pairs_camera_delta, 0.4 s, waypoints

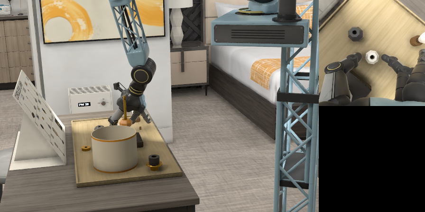R -150 79 2023, -33 75 57, 67 -24 71, 54, tips 0 -40 176, 30 124 157, 0 38 178, -30 123 159. Camera 683, -3 -96 -28

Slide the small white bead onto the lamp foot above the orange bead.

position x=+0 y=+2 z=+1 rotation rx=-0.1 ry=-0.6 rz=-0.1 grip=-7 thumb thumb_x=+0 thumb_y=+4 thumb_z=+0 index index_x=+0 index_y=+0 index_z=+0 middle middle_x=+0 middle_y=-3 middle_z=+0 ring ring_x=+0 ring_y=+2 ring_z=-2
